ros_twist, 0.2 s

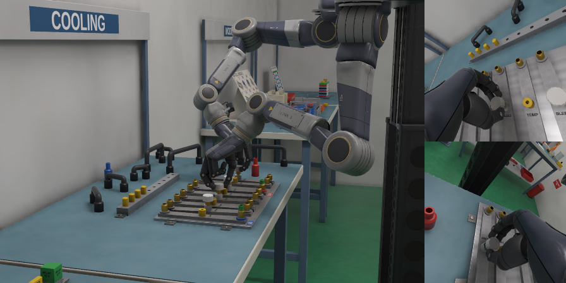R 368 -130 57, 0 0 -100, -84 54 0, 18, tips 15 31 124, 24 64 125, 6 65 125, -10 40 63, -21 39 57. L 419 92 58, -1 1 -100, -99 -16 0, 18, tips 15 -31 124, 24 -63 125, 6 -65 124, -10 -40 63, -21 -39 57. Base. Camera 379 1584 440, 4 -98 -18, -100 -4 0

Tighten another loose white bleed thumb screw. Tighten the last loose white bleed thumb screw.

right_twist: {linear: {x: -0.007, y: 0.000, z: -0.002}, angular: {x: 0.00, y: 0.01, z: -1.67}}
right_gripper: {position: 0.004}
right_thumb: {thumb_x: 0.000, thumb_y: 0.000, thumb_z: 0.000}
right_index: {index_x: 0.000, index_y: 0.000, index_z: 0.000}
right_middle: {middle_x: 0.000, middle_y: 0.000, middle_z: 0.000}
right_ring: {ring_x: 0.000, ring_y: 0.000, ring_z: -0.006}
right_little: {little_x: -0.001, little_y: 0.001, little_z: -0.005}
left_twist: {linear: {x: 0.001, y: -0.001, z: -0.001}, angular: {x: -0.02, y: 0.01, z: -1.68}}
left_gripper: {position: 0.003}
left_thumb: {thumb_x: 0.000, thumb_y: 0.000, thumb_z: 0.000}
left_index: {index_x: 0.000, index_y: 0.005, index_z: -0.003}
left_middle: {middle_x: 0.002, middle_y: 0.006, middle_z: 0.001}
left_ring: {ring_x: 0.000, ring_y: 0.000, ring_z: -0.014}
left_little: {little_x: 0.001, little_y: -0.003, little_z: -0.008}
cmd_vel: {linear: {x: 0.000, y: 0.000}, angular: {z: 0.00}}
